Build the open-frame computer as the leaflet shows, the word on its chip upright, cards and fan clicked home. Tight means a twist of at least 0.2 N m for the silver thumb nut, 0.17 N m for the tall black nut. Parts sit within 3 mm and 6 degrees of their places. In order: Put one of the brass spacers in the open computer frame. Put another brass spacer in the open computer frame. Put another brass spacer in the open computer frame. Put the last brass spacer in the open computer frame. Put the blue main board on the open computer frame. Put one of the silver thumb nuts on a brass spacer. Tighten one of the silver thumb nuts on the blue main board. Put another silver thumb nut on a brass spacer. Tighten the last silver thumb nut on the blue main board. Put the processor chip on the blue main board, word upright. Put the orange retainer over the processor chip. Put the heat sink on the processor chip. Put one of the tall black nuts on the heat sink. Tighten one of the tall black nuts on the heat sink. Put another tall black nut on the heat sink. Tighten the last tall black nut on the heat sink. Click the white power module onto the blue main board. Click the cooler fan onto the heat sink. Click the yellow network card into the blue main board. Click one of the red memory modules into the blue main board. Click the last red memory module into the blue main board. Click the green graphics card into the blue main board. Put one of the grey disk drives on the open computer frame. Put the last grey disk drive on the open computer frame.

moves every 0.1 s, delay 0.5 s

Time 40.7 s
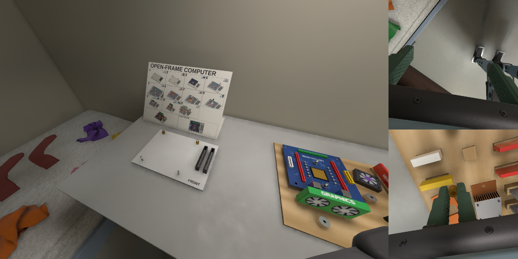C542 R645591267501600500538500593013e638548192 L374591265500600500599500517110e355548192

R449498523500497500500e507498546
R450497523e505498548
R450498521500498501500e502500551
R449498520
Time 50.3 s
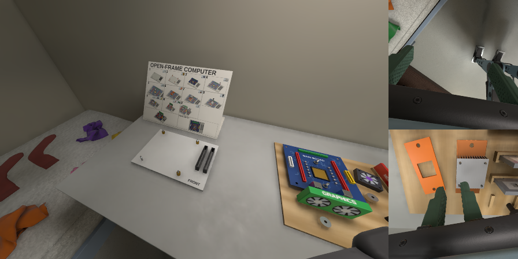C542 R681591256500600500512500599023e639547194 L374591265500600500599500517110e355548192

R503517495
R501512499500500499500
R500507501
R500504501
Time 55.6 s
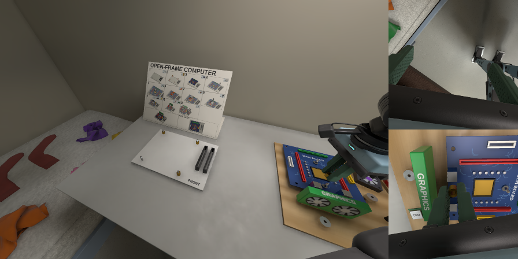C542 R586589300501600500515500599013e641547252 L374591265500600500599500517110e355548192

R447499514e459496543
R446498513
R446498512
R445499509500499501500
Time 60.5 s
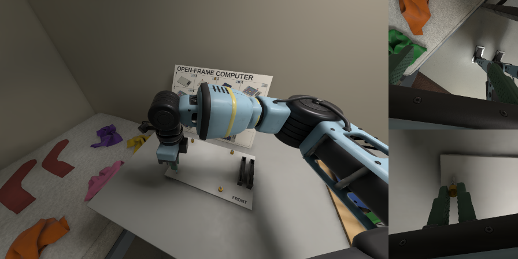C542 R482600314500600499514500599013e558549309 L374591265500600500599500517110e355548192

R500503500
R500506499
R500508499
R500508500
R500509500
R500509500
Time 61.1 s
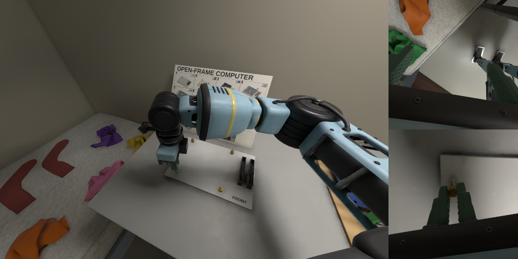C542 R482601314500600499514500599013e558550309 L374591265500600500599500517110e355548192

R500511500
R500512500
R500510500
R500508500
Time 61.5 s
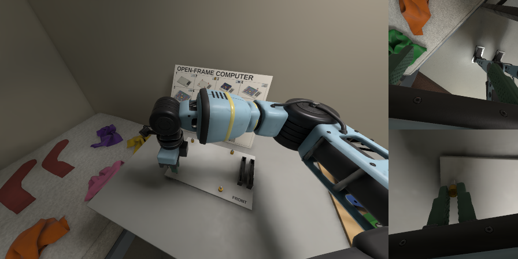C542 R482604314500600499514501599013e558552309 L374591265500600500599500517110e355548192

R500506500
R500504500
hold
hold
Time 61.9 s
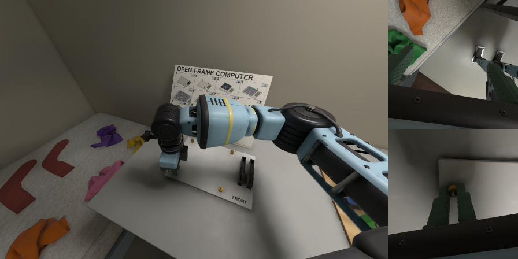C542 R482609314500600499514501599013e558554309 L374591265500600500599500517110e355548192

R500502500500500500510
hold
hold
hold
hold
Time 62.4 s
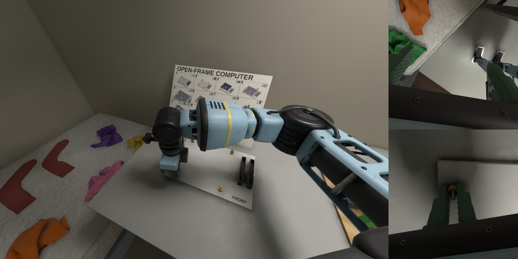C542 R482610314500600500514500599013e558555309 L374591265500600500599500517110e355548192

hold
R500491500
R501481500
R506472501e505482501
R514468503500501500500
R531473506500502500500
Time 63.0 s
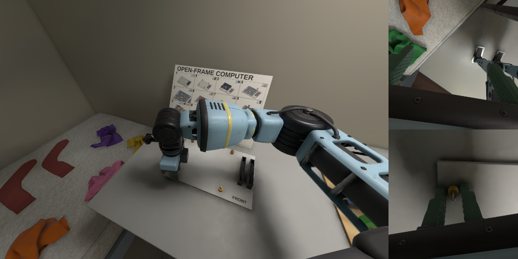C542 R482611314500600500514500599023e558556309 L374591265500600500599500517110e355548192

R547484508499502500529
R554491508499502500500
R555496507500502499500e553497490
R555498506500502499500e551497487
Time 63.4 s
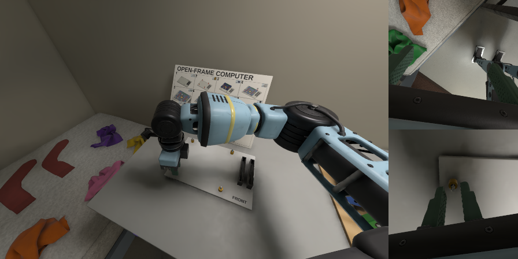C542 R484602314500600500514500599023e561549309 L374591265500600500599500517110e355548192

R555499505500502500500e551499483
R556499503500502500500e550500479
R555498502500502500500
R556499501500502499500
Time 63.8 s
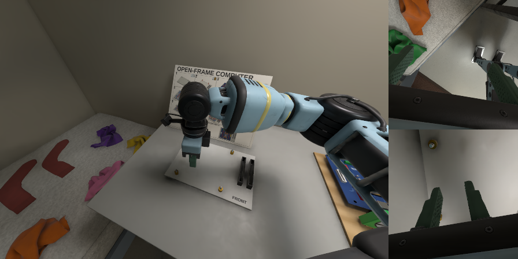C542 R504595317500600499517501599048e582548306 L374591265500600500599500517110e355548191

R556499500500502499500
R555498498500502500500
R556498497499502500500
R556498495499502499500
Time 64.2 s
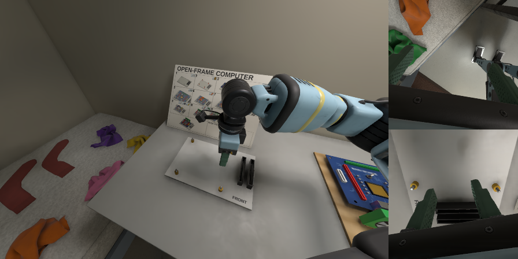C542 R528595319500600500520500598052e604548297 L374591265500600500599500517110e355548192

R555499494500502499500
R555498493500503500500
R554498492
R555498490500502500500
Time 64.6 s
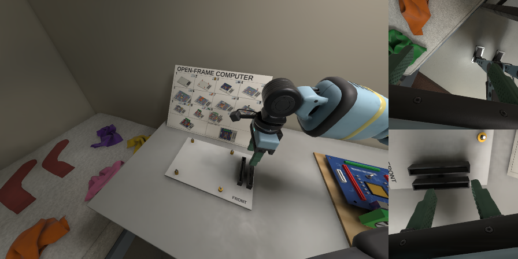C542 R553594318500600500523500597052e623549282 L374591265500600500599500517110e355548192

R555498489500502499500
R554498488500502499500
R553499487500502500500
R553499485500502500500e510499459
